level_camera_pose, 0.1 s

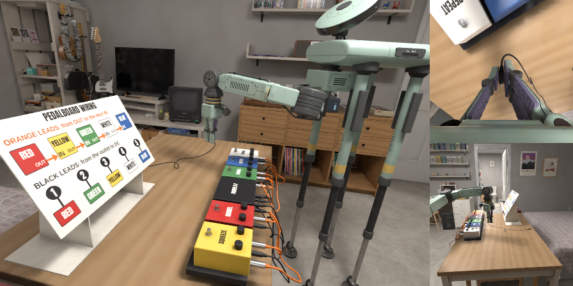R 0 317 970, -1 100 0, -64 -1 -76, 9. Base. Camera 1216, 2 33 94, 100 -5 0
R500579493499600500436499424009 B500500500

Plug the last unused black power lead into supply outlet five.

R506580486500600500440500420001
